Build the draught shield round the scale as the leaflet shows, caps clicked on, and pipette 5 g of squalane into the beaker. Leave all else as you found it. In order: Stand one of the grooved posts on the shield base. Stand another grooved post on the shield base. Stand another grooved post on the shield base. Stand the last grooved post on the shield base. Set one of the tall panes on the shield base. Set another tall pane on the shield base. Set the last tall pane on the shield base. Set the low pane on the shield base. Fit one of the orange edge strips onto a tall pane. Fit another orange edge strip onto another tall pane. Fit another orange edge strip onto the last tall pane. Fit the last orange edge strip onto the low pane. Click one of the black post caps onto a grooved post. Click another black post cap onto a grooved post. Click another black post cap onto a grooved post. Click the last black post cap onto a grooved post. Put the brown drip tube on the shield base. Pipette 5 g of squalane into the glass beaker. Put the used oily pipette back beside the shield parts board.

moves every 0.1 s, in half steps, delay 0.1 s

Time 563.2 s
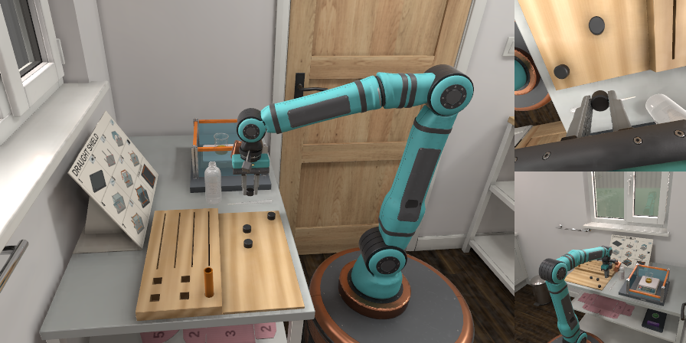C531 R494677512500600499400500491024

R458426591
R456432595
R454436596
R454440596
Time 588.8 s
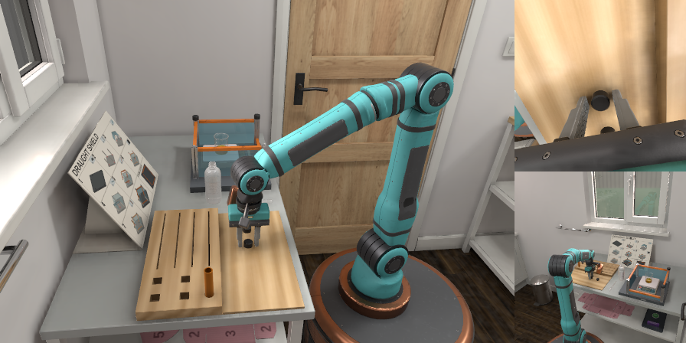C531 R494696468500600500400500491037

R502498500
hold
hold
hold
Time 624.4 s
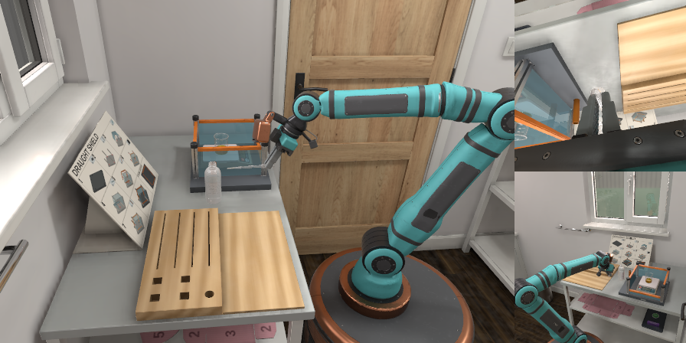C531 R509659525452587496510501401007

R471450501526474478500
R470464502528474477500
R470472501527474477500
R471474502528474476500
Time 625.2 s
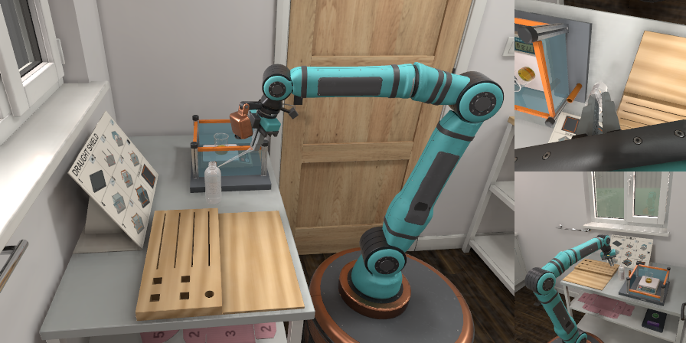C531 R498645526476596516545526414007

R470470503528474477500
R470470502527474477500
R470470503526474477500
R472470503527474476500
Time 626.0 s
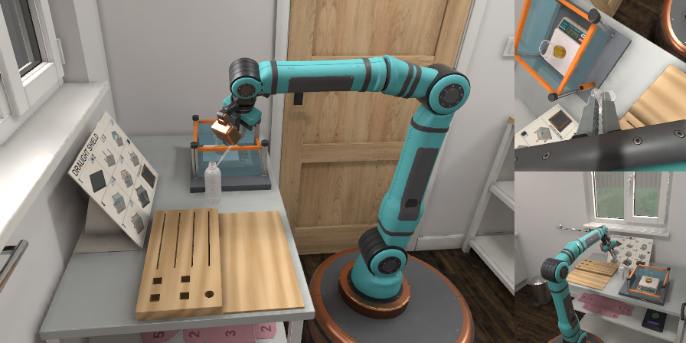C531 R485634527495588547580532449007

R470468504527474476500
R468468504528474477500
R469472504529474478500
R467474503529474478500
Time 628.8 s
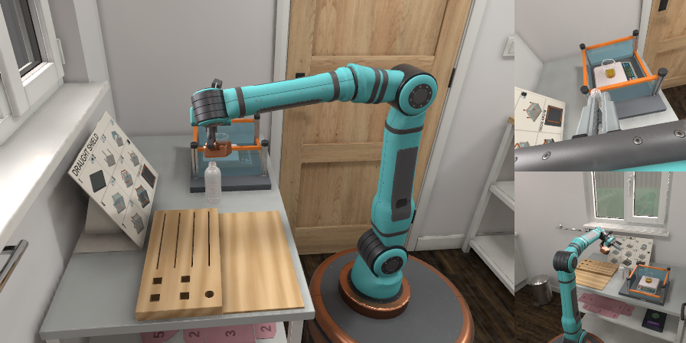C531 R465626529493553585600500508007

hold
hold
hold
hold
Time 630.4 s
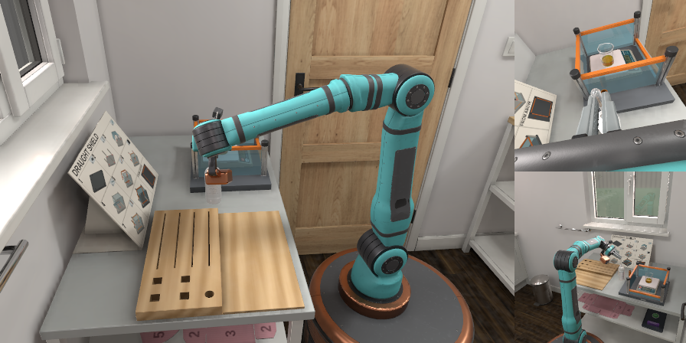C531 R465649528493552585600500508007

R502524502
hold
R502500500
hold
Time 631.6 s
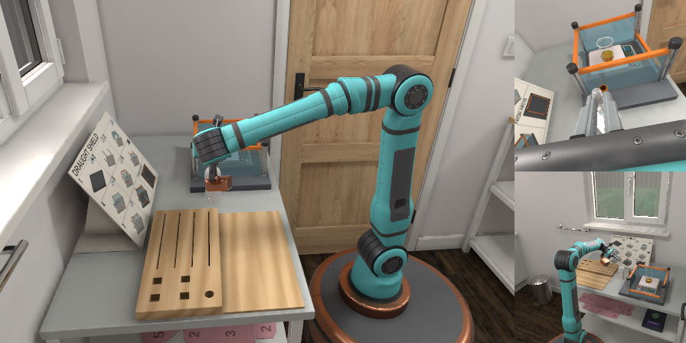C531 R465650528493552585600500508011

R504408501
R502396502
R503400504
R504420524
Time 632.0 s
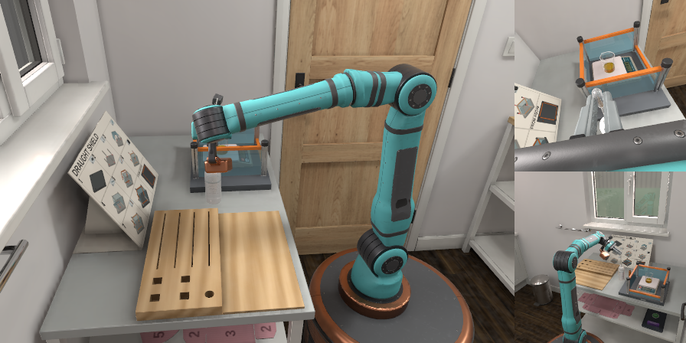C531 R465634528493552585600500508011

R507444550
R509472586
R512490612
R514502625
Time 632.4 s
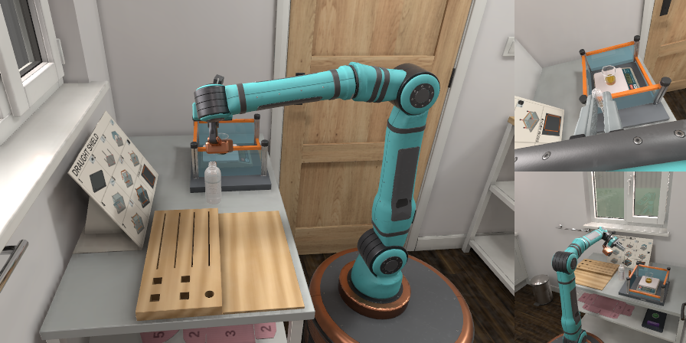C531 R466625542493552585600500508011

R515504627
R513508628
R513510628
R513514628
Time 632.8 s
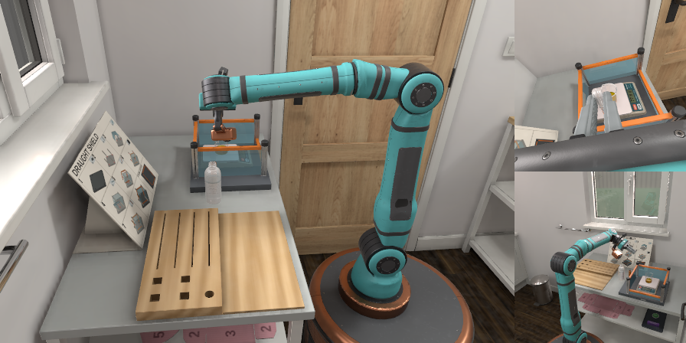C531 R468626562493552585600500508011

R514516625
R513522620
R511528608
R509534576
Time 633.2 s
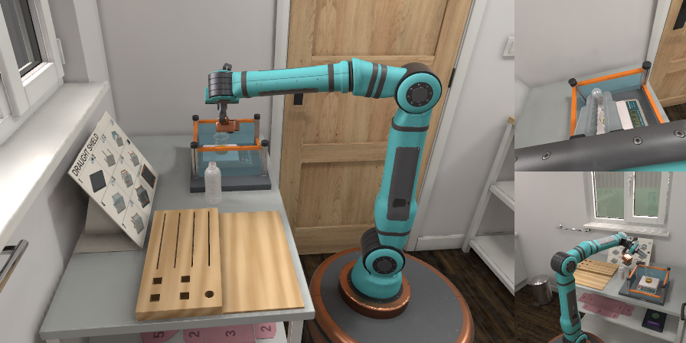C531 R470630588493552585600500508011

R505536540
R502524514
hold
R502502500
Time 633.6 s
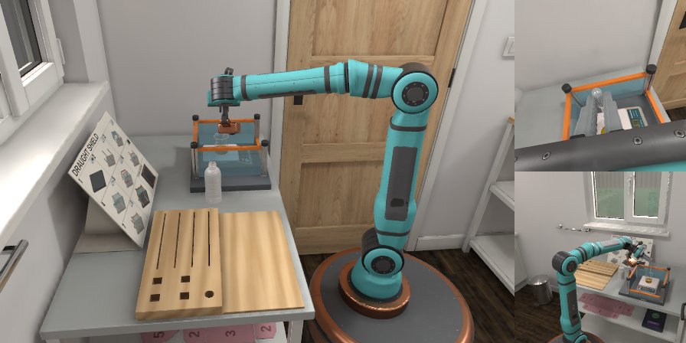C531 R470635593493552585600500508011

hold
hold
hold
hold
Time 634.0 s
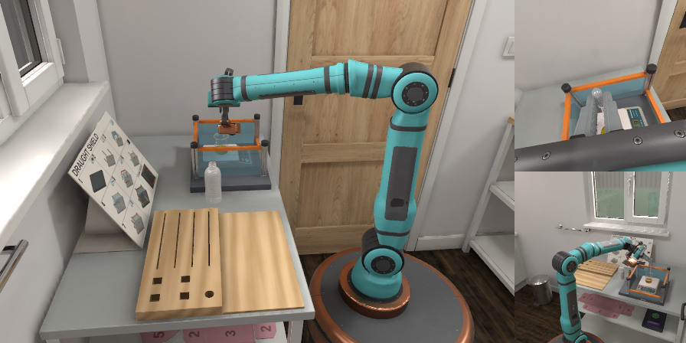C531 R470636593493552585600500508011

hold
R502496498
hold
hold
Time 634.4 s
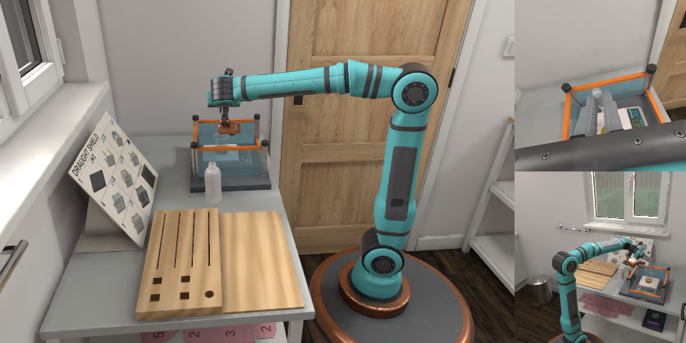C531 R470635593493552585600500508011

hold
R502498500500500500495
hold
hold
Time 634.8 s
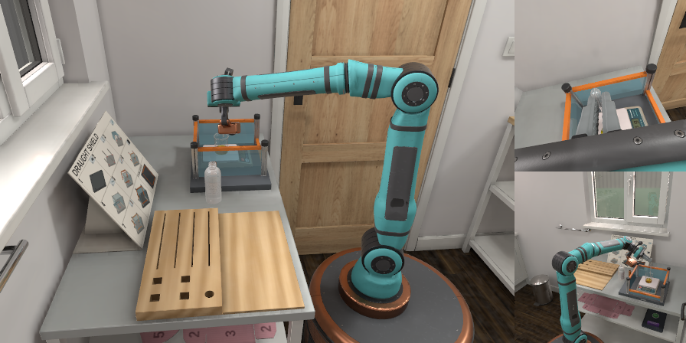C531 R470635593493552585600500508007

hold
hold
hold
hold
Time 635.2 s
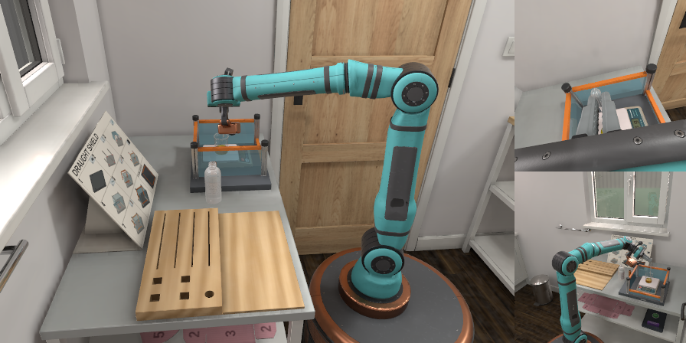C531 R470635593493552585600500508007

hold
hold
hold
hold
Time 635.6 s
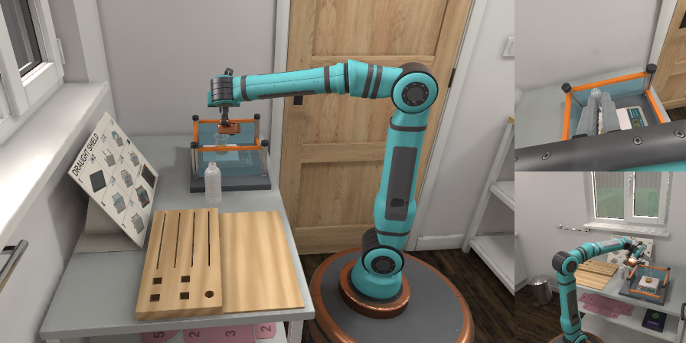C531 R470635593493552585600500508007

hold
hold
hold
hold
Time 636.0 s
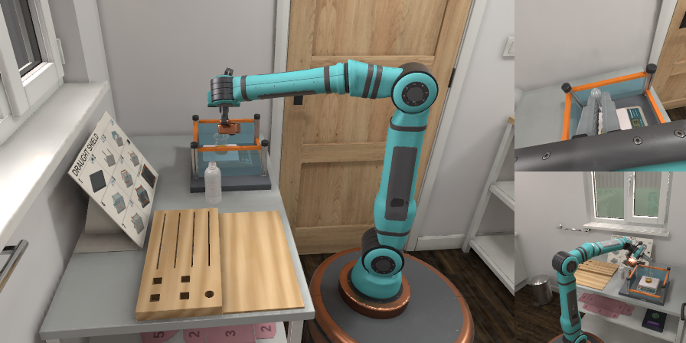C531 R470635593493552585600500508007

hold
hold
R500480490
R499462474
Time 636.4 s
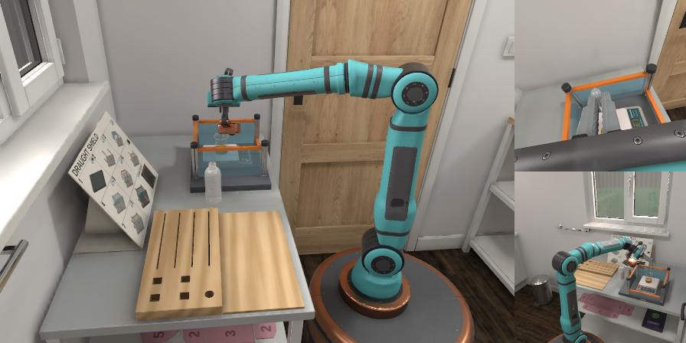C531 R470635593493552585600500508007

R497456440
R494464408
R492474384
R490478376502500500500
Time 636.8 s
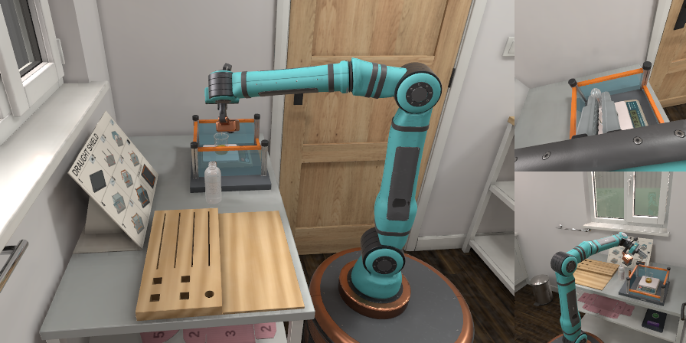C531 R469629580493552585600500508007

R492482373
R491484372
R491488372
R489492372
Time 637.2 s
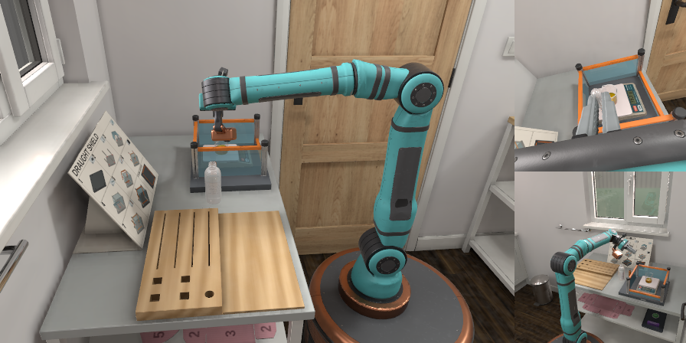C531 R467625554493551586600500509007

R490494376
R492496384500500500500
R496500407
R497504436
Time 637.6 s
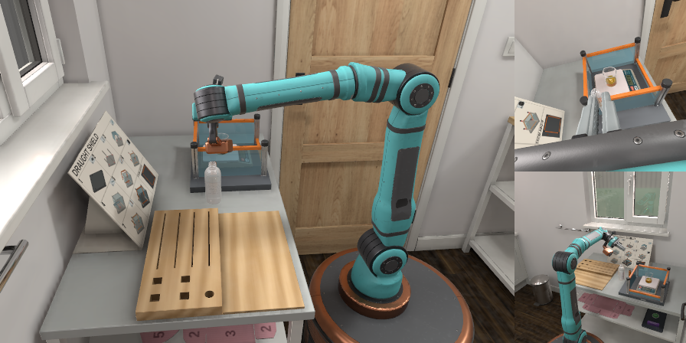C531 R465625534493551586600500509007

R500506467
R500504488500500500500
hold
R502498502
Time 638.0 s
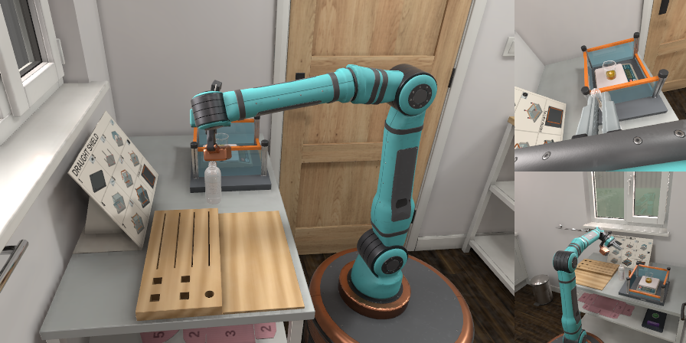C531 R464626528493551586600500509007

hold
hold
hold
hold
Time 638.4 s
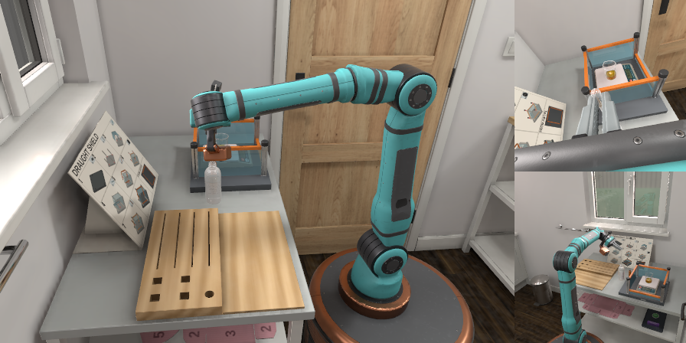C531 R464626528493551586600500509007

R505496503
hold
hold
R502498502
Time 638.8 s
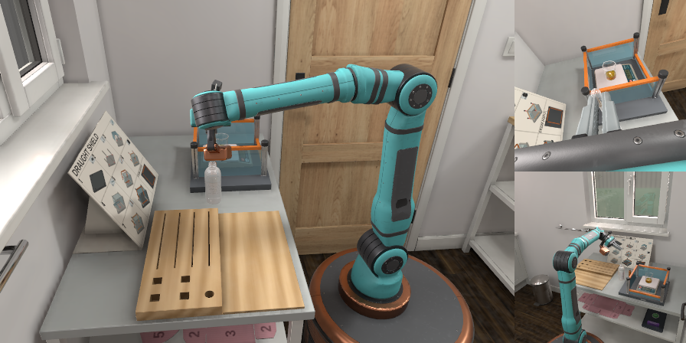C531 R465626528493551586600500509007

hold
hold
R504508501
R504520501498500500500
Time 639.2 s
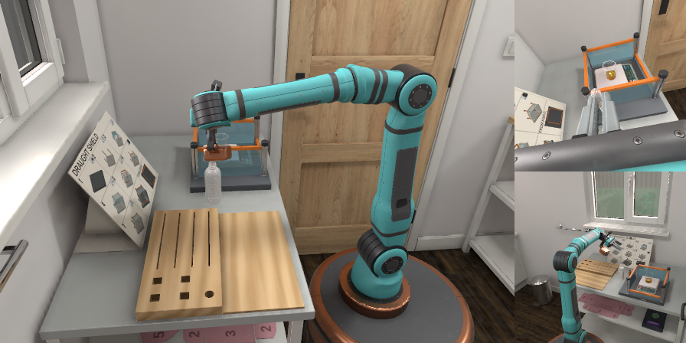C531 R465626528493551586600500509007

R504540501
R504554501
R504566501
R502570502
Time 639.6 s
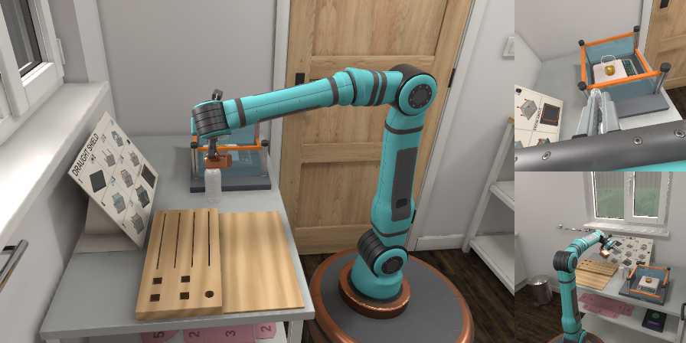C531 R465636528493551586600500509007

R502572500
R502568500
R504556499
R504542501
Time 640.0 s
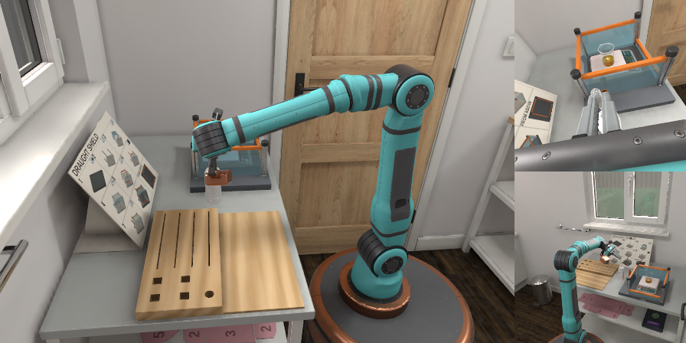C531 R465647528493551586600500509007

R504524501
hold
hold
hold
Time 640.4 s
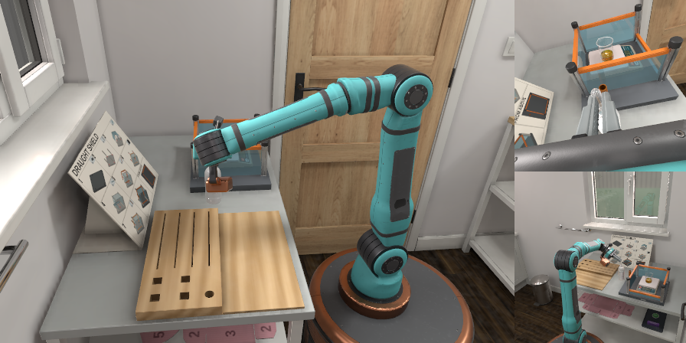C531 R465652528493551586600500509007

R502498502498500500504
hold
R502496502500500500500
hold
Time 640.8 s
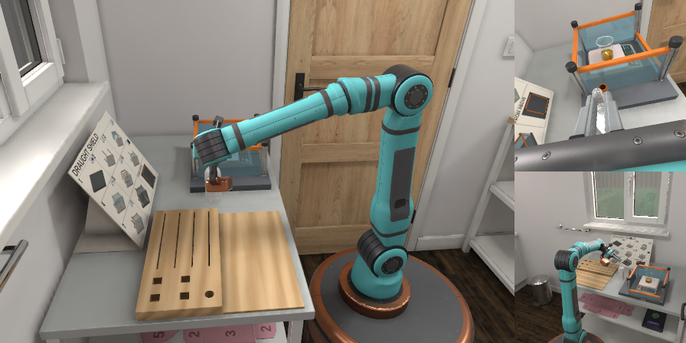C531 R465652528493552585600500509012

hold
R502498502
hold
hold
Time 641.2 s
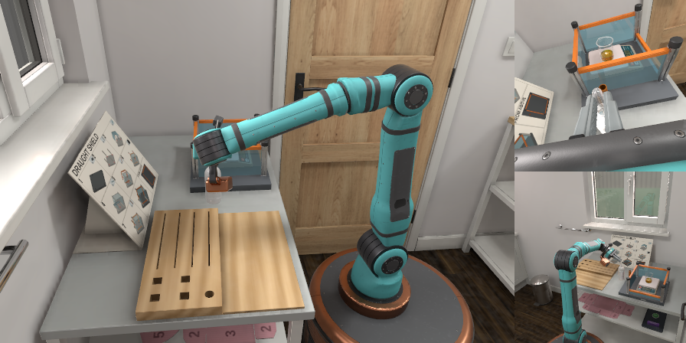C531 R465652528493551586600500509012

R502478502
R502456502
R502428502
R502410502
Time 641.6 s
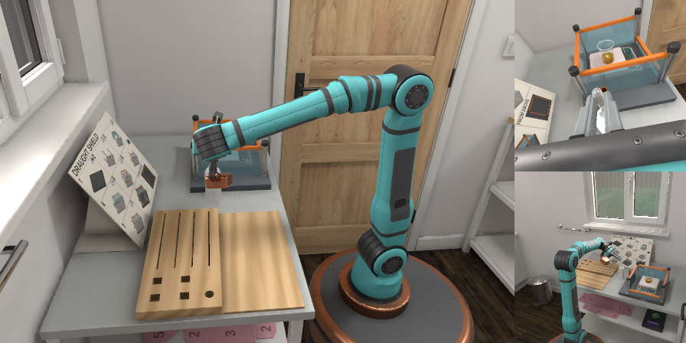C531 R465646528493551585600500509012

R502400500
R503402504
R503418520
R506440544
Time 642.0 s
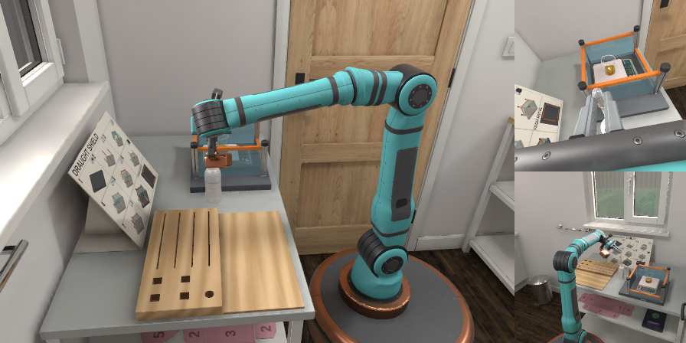C531 R465630529493552585600500509012

R508468578
R510488604
R511500620
R510504624
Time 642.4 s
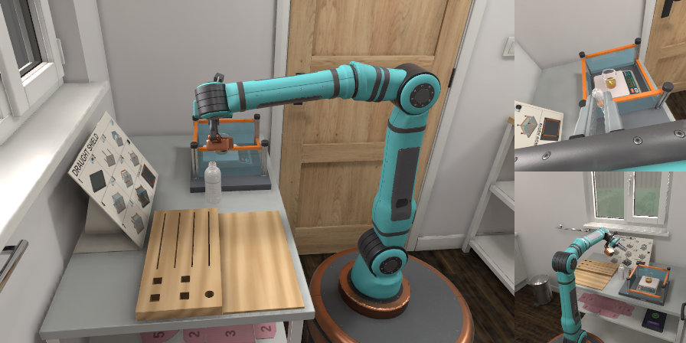C531 R466625543493552585600500508012

R510508626
R510510626
R510514624
R509516622
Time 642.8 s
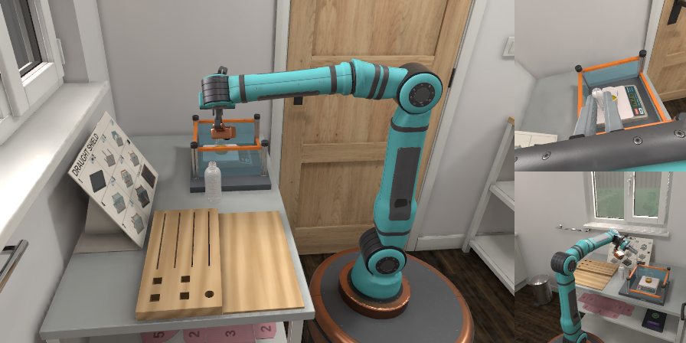C531 R467627569493552585600500508012

R508522616
R508526604
R507534572
R505536538
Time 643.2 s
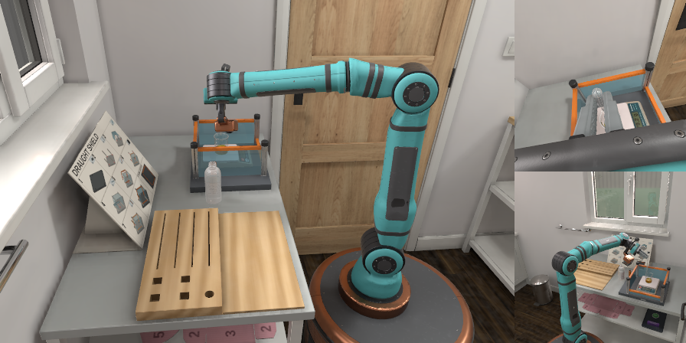C531 R468631587493552585600500508012

R504524513
R502510502
hold
hold
